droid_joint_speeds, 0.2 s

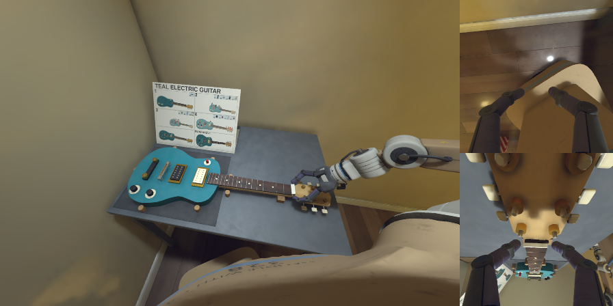R joints 99 95 -131 122 -33 5 -41, 271 -359 818, 28 50 -82, -87 50 0, 52, tips 0 -35 146, 0 34 147. L joints 16 27 -120 51 0 -20 -97, 50 330 431, 0 0 -100, 84 -54 0, 40, tips 0 28 146, 0 -28 147. Torso joints 480. Base. Head -20 49. Camera 93 -28 1346, 62 -23 -75, -34 -94 0

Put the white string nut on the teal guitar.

[0.00, 0.00, 0.00, 0.00, 0.00, 0.00, 0.00, 0.63, 0.000, 0.031, 0.000, 0.000, -0.027, 0.000, 0.00, 0.00, 0.00, 0.00, 0.00, 0.00, 0.00, 0.68, 0.000, 0.000, 0.000, 0.000, 0.000, 0.000, 0.000, 0.000, 0.000, 0.00, 0.00, 0.00]
